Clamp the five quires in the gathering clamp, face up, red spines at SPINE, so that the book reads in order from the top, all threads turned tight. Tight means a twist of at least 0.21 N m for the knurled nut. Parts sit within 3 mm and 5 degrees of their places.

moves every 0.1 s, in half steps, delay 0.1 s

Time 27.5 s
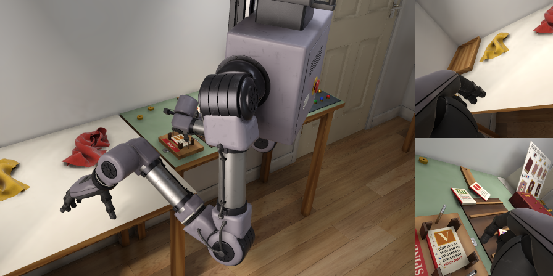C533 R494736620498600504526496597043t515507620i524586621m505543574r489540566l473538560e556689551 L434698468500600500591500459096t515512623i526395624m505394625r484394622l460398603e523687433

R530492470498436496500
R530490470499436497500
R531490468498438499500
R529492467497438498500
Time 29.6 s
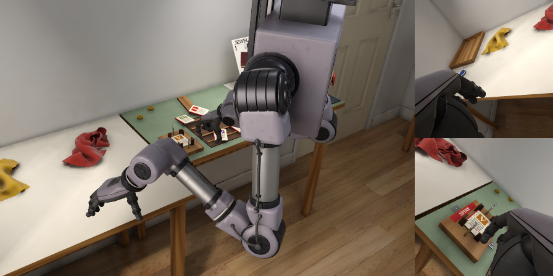C533 R513732611501600501426500567043t515507620i524586621m505543574r489540566l473538560e603682559 L454698467500600500595500469096t515512623i526395624m505394625r484394622l460398603e543687440

B467450549
B465447552
B463444556
B462442557
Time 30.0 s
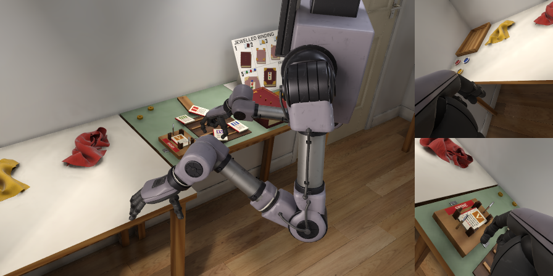C533 R518732619501600501417500555043t515507620i524586621m505543574r489540566l473538560e615682580 L481698468500600501599500484096t515512623i526395624m505394625r484394622l460398603e572687453

B461440559
B459438561
B460440559
B461440558
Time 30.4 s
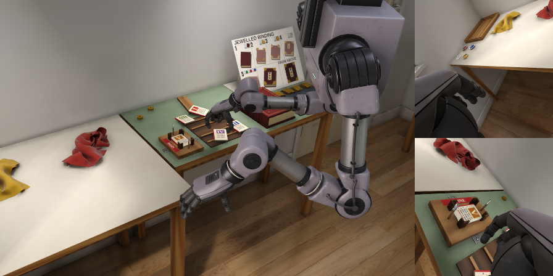C533 R523732630501600501408500540043t515507620i524586621m505543574r489540566l473538560e624682607 L513698474500600501600500501096t515512623i526395624m505394625r484394622l460398603e604687475

B462441558
B463443556
B465448552
B467451549
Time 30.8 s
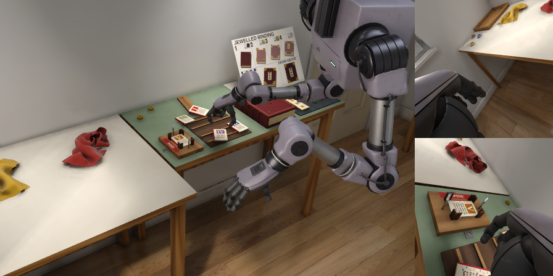C533 R525732641500600501403500522043t515507620i524586621m505543574r489540566l473538560e630682642 L544698486500600500598500520096t515512623i526395624m505394625r484394622l460398603e637687508

B470455544
B474461538
B477467534
B481473528
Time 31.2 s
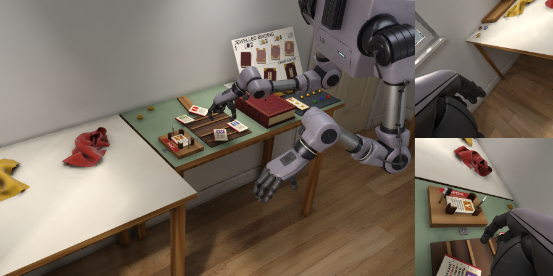C533 R525732649500600501401500511043t515507620i524586621m505543574r489540566l473538560e629682662 L562698497500600500595500531096t515512623i526395624m505394625r484394622l460398603e652687530

B485479521
B490486514
B494493508
hold
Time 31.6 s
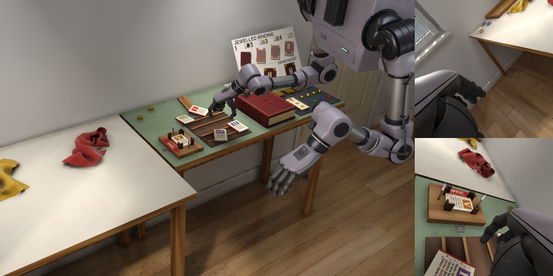C533 R525732652500600501400500506043t515507620i524586621m505543574r489540566l473538560e628682669 L570698502500600500593500536096t515512623i526395624m505394625r484394622l460398603e658687539

hold
hold
hold
hold
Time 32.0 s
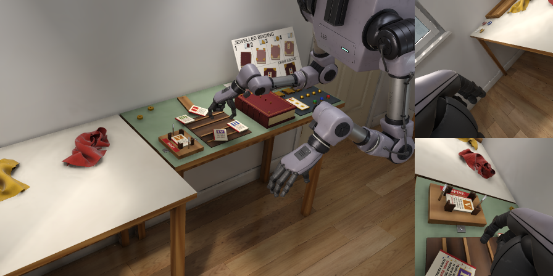C533 R525732651500600501400500506043t515507620i524586621m505543574r489540566l473538560e628682669 L570698501500600500593500536096t515512623i526395624m505394625r484394622l460398603e658687539

R500510500
R500524500
R500538500
R500544500497498501500
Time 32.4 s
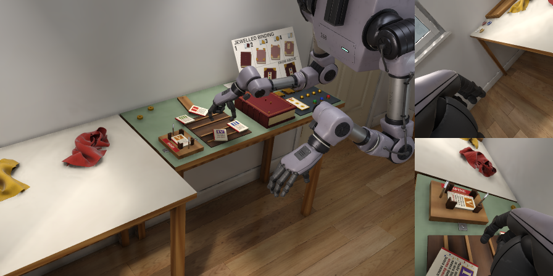C533 R525737651500600501400500506043t515507620i524586621m505543574r489540566l473538560e628682669 L570698501500600500593500536096t515512623i526395624m505394625r484394622l460398603e658687539

R498540499
R500530500
R499516497
hold
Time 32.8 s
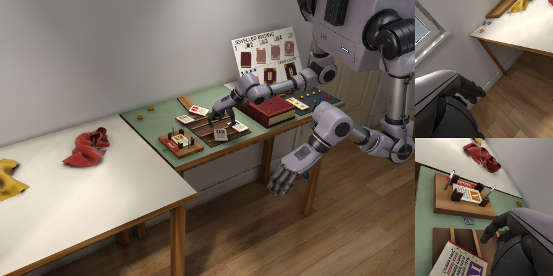C533 R525743651500600499400500505043t515507620i524586621m505543574r489540566l473538560e628683669 L570698501500600500593500536096t515512623i526395624m505394625r484394622l460398603e658687539

hold
hold
R499514490
R498528482
R497536479
